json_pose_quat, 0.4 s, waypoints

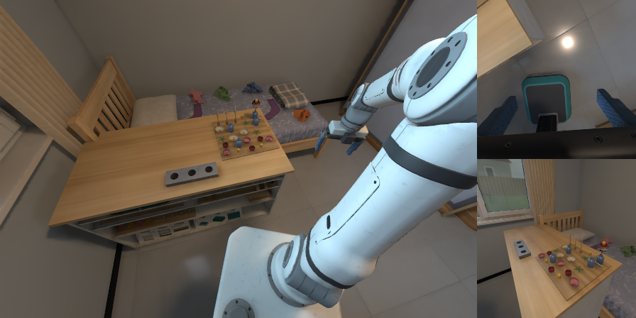R 477 -132 271, 0 0 -100, 0 -100 0, 110. Base. Camera -6 163 757, 60 11 -79, 17 -98 0
{"arm": {"position": [0.477, -0.132, 0.271], "rotation": [0.000, -1.000, 0.000, -0.001], "gripper": 0.110}, "base": [0.000, 0.000, 0.000]}

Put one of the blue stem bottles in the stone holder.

{"arm": {"position": [0.480, -0.130, 0.270], "rotation": [0.000, -1.000, 0.000, 0.000]}, "base": [0.053, 0.003, 0.074]}
